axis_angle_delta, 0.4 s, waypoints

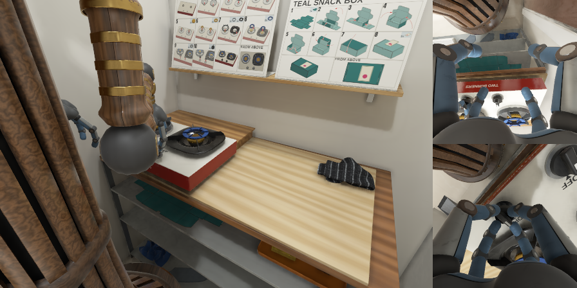R 368 -123 942, 0 0 -100, 89 -45 0, 35, tips 0 -26 178, 20 0 180, 0 28 178, -25 0 180. L 268 139 983, 12 -7 -99, -22 97 -10, 120, tips 0 70 179, 69 0 179, 0 -69 179, -69 0 179. Base. Camera -374 -473 1362, 88 11 -47, 12 -99 -1

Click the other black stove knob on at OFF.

right position: 0.0 0.0 -0.9; gripper: 1.9; thumb: 0.0 0.9 -0.4; index: -1.7 0.0 -1.0; middle: 0.0 -1.4 -0.7; ring: 1.7 0.0 -0.9
left position: 0.0 0.0 0.0; gripper: 12.0; thumb: 0.0 0.0 0.0; index: 0.0 0.0 0.0; middle: 0.0 0.0 0.0; ring: 0.0 0.0 0.0
base: 0.0 0.0 0.0
